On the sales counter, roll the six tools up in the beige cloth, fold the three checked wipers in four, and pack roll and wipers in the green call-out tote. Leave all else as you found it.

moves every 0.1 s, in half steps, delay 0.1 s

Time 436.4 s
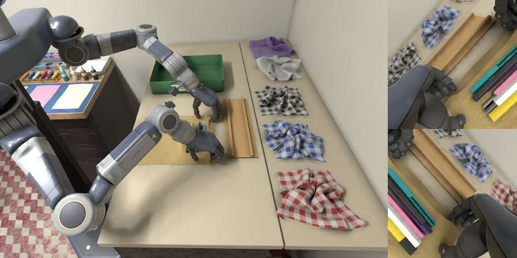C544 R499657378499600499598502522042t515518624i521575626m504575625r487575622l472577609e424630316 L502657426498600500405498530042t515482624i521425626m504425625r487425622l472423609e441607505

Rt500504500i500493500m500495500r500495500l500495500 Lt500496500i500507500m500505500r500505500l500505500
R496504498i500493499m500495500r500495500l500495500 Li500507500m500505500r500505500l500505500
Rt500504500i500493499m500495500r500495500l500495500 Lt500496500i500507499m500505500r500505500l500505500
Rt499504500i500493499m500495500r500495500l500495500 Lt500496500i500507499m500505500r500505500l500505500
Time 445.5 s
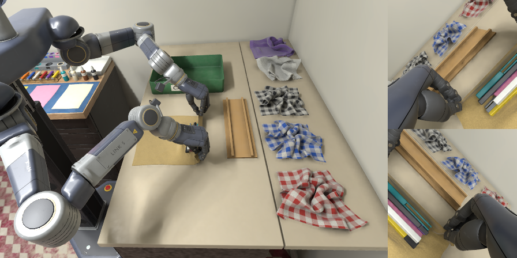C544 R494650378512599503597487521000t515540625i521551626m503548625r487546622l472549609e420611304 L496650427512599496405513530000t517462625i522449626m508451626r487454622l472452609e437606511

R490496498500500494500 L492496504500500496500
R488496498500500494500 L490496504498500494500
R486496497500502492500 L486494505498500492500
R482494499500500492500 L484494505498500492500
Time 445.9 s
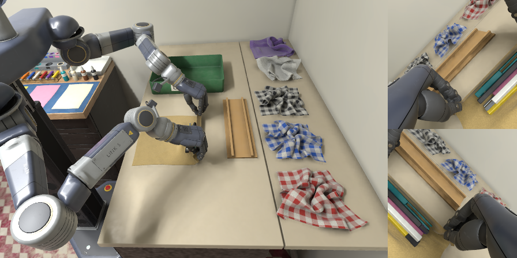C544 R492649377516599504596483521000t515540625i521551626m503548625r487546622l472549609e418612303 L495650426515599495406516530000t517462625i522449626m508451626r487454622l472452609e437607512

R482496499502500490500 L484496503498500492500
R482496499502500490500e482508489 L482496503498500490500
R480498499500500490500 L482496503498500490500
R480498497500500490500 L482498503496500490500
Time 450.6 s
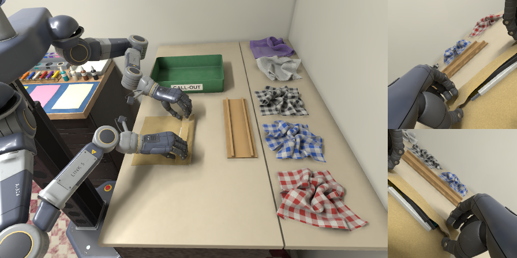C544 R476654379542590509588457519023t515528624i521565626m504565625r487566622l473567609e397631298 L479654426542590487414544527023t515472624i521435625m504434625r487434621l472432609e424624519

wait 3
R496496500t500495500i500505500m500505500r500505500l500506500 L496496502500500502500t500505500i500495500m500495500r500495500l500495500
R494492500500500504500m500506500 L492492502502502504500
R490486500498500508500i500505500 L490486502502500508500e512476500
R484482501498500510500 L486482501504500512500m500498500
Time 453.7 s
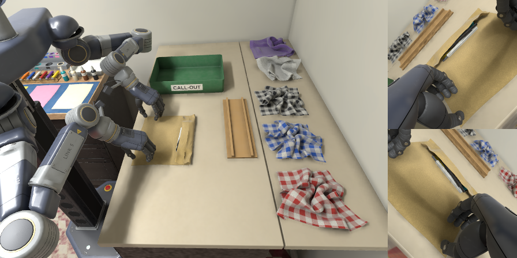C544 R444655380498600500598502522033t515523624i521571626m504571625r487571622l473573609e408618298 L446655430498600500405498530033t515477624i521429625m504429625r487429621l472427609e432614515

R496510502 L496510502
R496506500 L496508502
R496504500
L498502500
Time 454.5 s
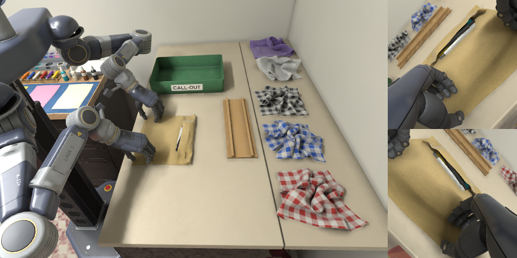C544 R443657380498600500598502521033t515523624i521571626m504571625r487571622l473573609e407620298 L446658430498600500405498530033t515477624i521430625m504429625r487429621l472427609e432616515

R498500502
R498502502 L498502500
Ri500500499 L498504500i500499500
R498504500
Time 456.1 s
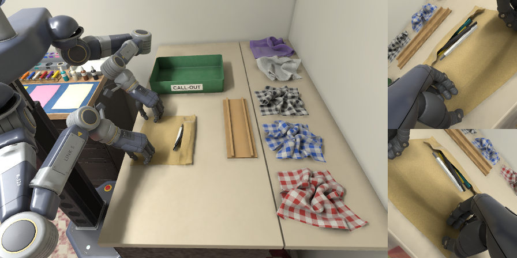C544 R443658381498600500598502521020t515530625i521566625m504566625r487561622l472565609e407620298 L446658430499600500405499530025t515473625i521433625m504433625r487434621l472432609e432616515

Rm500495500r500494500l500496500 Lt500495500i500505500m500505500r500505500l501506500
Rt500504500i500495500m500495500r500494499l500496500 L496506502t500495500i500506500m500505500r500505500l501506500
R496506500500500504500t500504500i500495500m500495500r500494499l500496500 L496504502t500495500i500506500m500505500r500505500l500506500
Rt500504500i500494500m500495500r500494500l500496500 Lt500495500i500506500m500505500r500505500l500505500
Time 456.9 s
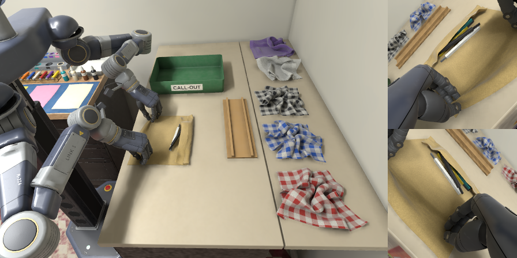C544 R443657381496600500598504522000t515541624i521554626m504553625r487547622l472554609e408620298 L446657429497600500405497530000t515460625i522445627m504446626r487447622l472447610e432616515

Rt500505500i500493498m500495500l501495500 Li499503499m500506500r500505500
Rt500505500m500495500 Lt500493499m500506499r500505500
Rt501508497i499495498m500498499 Lt501487496i499511496m500505498
R498506498t502523490i498487495m501495497 Lt502472489i498519493m501508496
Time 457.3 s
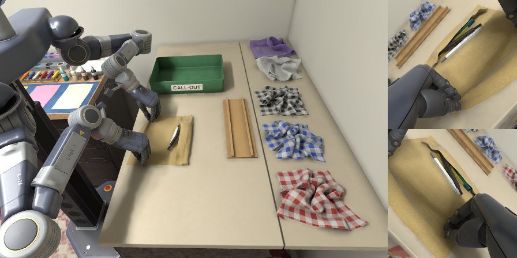C544 R443657381496600500598504522000t515543625i522551626m504549626r487547621l473549609e408620298 L446657429496600501405496530000t515459626i522446627m503449626r487452622l472451609e432616515

R498506498t504538481i497478490m501489494 Lt505459479i497526488m501512493
Rt506540478i497476489m501488494 Lt505456476i496527487m501513493
Lt505455476
hold
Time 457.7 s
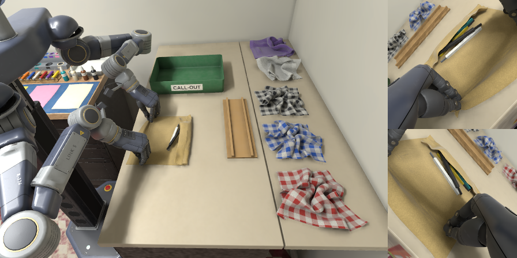C544 R443658381496600499598504522000t514548624i522550626m505549625r487547621l473549609e408620298 L446657430496600501405496530000t517458626i522447627m507452625r487453622l472451609e432616515

Rt506537479 Lt504456476
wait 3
Ri497476488
hold
hold
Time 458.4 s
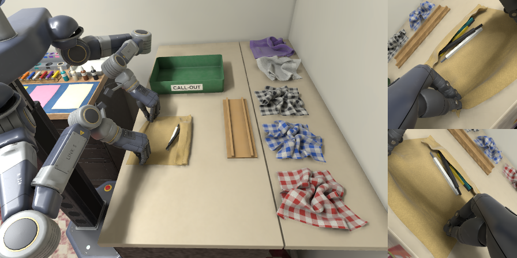C544 R443658381496600499598504522000t514548624i522550626m505549625r487547621l473549609e408620298 L446657430496600501405496530000t517458626i522446627m508452625r487453622l472451609e432616515

hold
hold
hold
hold
hold
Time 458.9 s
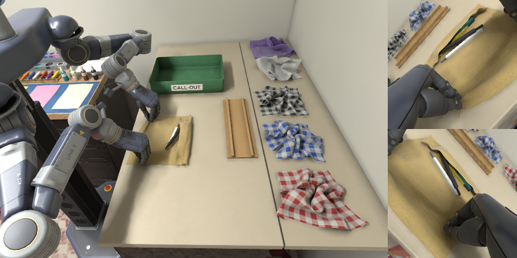C544 R443658381496600499598504522000t514548624i522550626m505549625r487547621l473549609e408620298 L446657430496600501405496530000t517458626i522446627m508452625r487453622l472451609e432616515

hold
hold
hold
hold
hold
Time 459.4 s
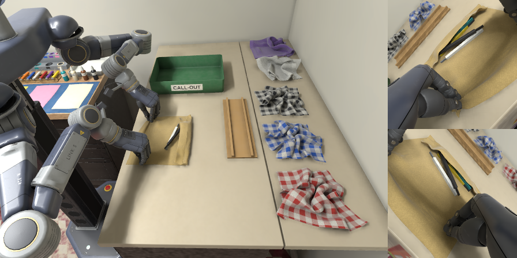C544 R443658381496600499598504522000t514548624i522550626m505549625r487547621l473549609e408620298 L446657430496600501405496530000t517458626i522446627m508452625r487453622l472451609e432616515

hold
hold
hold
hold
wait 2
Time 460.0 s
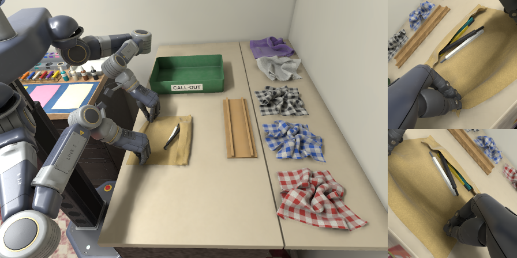C544 R443658381496600499598504522000t514548624i522550626m505549625r487547621l473549609e408620298 L446657430496600501405496530000t517458626i522446627m508452625r487453622l472451609e432616515

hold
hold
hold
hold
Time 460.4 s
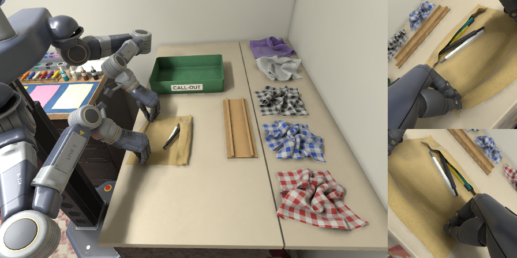C544 R443658381496600499598504522000t514548624i522550626m505549625r487547621l473549609e408620298 L446657430496600501405496530000t517458626i522446627m508452625r487453622l472451609e432616515

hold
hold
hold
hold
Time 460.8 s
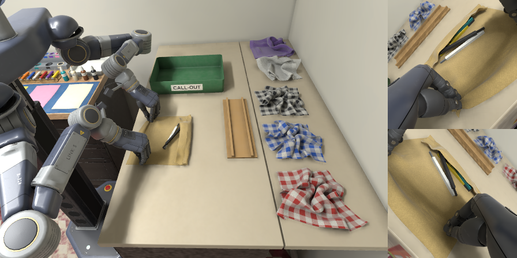C544 R443658381496600499598504522000t514548624i522550626m505549625r487547621l473549609e408620298 L446657430496600501405496530000t517458626i522446627m508452625r487453622l472451609e432616515

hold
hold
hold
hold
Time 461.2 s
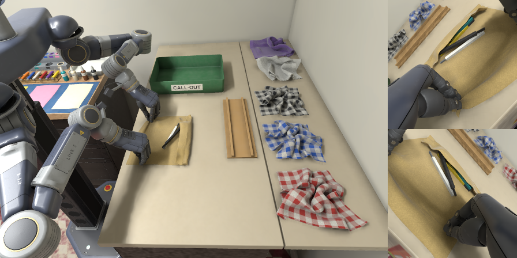C544 R443658381496600499598504522000t514548624i522550626m505549625r487547621l473549609e408620298 L446657430496600501405496530000t517458626i522446627m508452625r487453622l472451609e432616515

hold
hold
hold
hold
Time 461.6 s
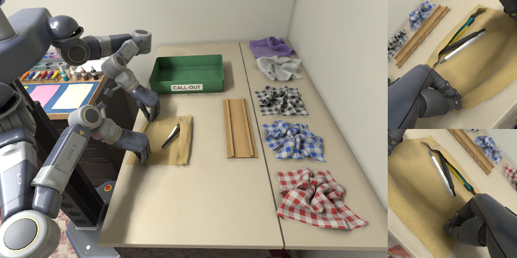C544 R443658381496600499598504522000t514548624i522550626m505549625r487547621l473549609e408620298 L446657430496600501405496530000t517458626i522446627m508452625r487453622l472451609e432616515

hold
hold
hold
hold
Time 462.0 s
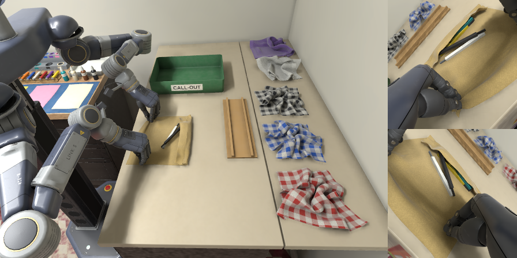C544 R443658381496600499598504522000t514548624i522550626m505549625r487547621l473549609e408620298 L446657430496600501405496530000t517458626i522446627m508452625r487453622l472451609e432616515

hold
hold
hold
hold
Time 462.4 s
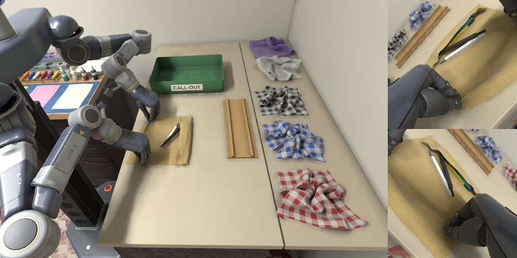C544 R443658381496600499598504522000t514548624i522550626m505549625r487547621l473549609e408620298 L446657430496600501405496530000t517458626i522446627m508452625r487453622l472451609e432616515

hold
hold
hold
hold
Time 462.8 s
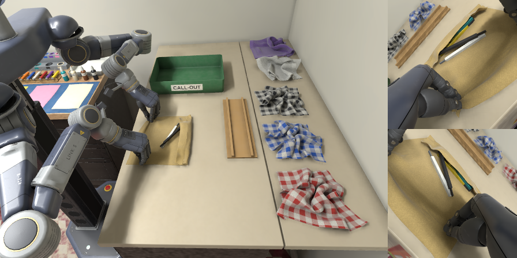C544 R443658381496600499598504522000t514548624i522550626m505549625r487547621l473549609e408620298 L446657430496600501405496530000t517458626i522446627m508452625r487453622l472451609e432616515

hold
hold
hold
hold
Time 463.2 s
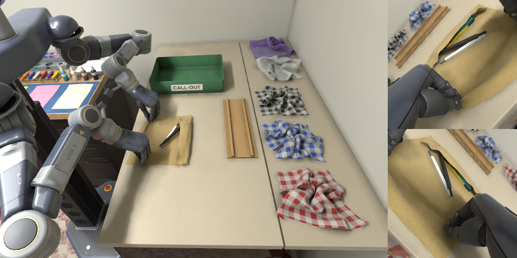C544 R443658381496600499598504522000t514548624i522550626m505549625r487547621l473549609e408620298 L446657430496600501405496530000t517458626i522446627m508452625r487453622l472451609e432616515

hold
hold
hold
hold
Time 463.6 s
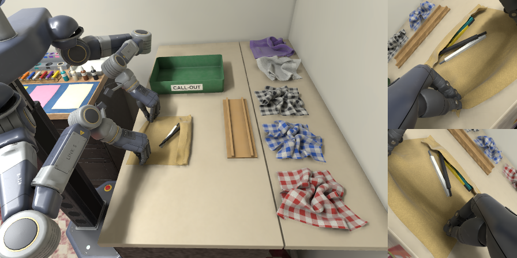C544 R443658381496600499598504522000t514548624i522550626m505549625r487547621l473549609e408620298 L446657430496600501405496530000t517458626i522446627m508452625r487453622l472451609e432616515

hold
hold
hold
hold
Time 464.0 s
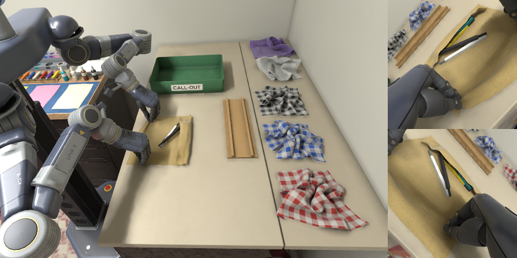C544 R443658381496600499598504522000t514548624i522550626m505549625r487547621l473549609e408620298 L446657430496600501405496530000t517458626i522446627m508452625r487453622l472451609e432616515

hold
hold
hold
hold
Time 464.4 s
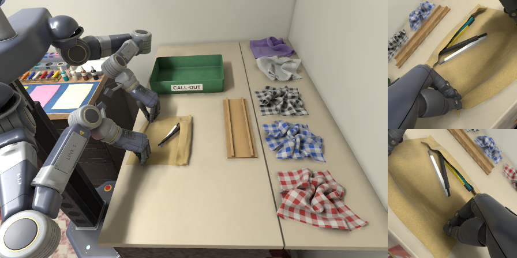C544 R443658381496600499598504522000t514548624i522550626m505549625r487547621l473549609e408620298 L446657430496600501405496530000t517458626i522446627m508452625r487453622l472451609e432616515

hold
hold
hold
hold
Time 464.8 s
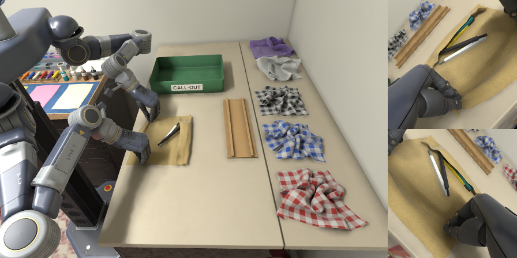C544 R443658381496600499598504522000t514548624i522550626m505549625r487547621l473549609e408620298 L446657430496600501405496530000t517458626i522446627m508452625r487453622l472451609e432616515

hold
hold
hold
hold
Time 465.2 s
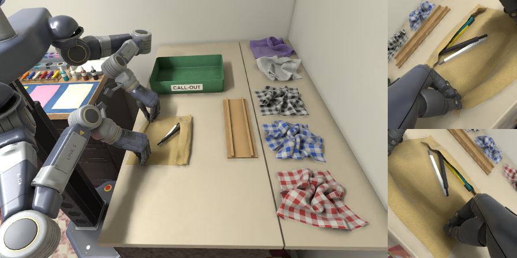C544 R443658381496600499598504522000t514548624i522550626m505549625r487547621l473549609e408620298 L446657430496600501405496530000t517458626i522446627m508452625r487453622l472451609e432616515

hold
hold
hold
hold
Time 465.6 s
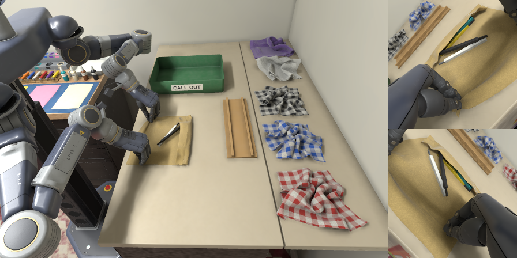C544 R443658381496600499598504522000t514548624i522550626m505549625r487547621l473549609e408620298 L446657430496600501405496530000t517458626i522446627m508452625r487453622l472451609e432616515

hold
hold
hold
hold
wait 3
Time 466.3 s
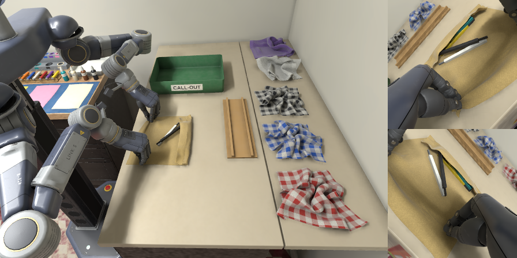C544 R443658381496600499598504522000t514548624i522550626m505549625r487547621l473549609e408620298 L446657430496600501405496530000t517458626i522446627m508452625r487453622l472451609e432616515

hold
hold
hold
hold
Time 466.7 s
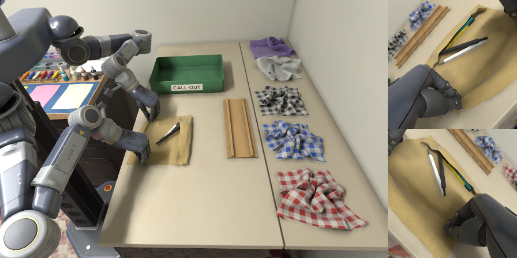C544 R443658381496600499598504522000t514548624i522550626m505549625r487547621l473549609e408620298 L446657430496600501405496530000t517458626i522446627m508452625r487453622l472451609e432616515

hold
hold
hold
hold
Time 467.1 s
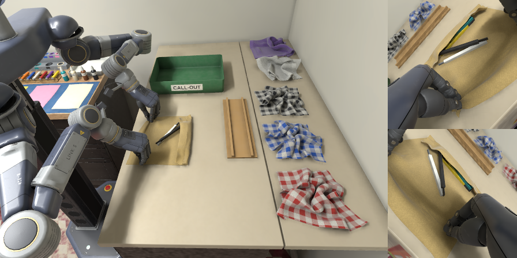C544 R443658381496600499598504522000t514548624i522550626m505549625r487547621l473549609e408620298 L446657430496600501405496530000t517458626i522446627m508452625r487453622l472451609e432616515

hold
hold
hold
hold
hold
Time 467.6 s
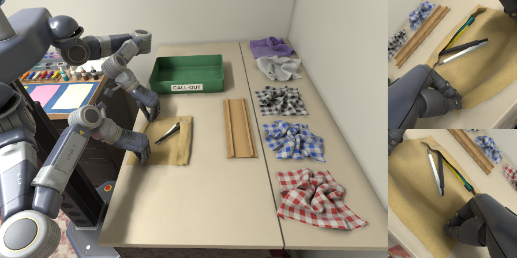C544 R443658381496600499598504522000t514548624i522550626m505549625r487547621l473549609e408620298 L446657430496600501405496530000t517458626i522446627m508452625r487453622l472451609e432616515

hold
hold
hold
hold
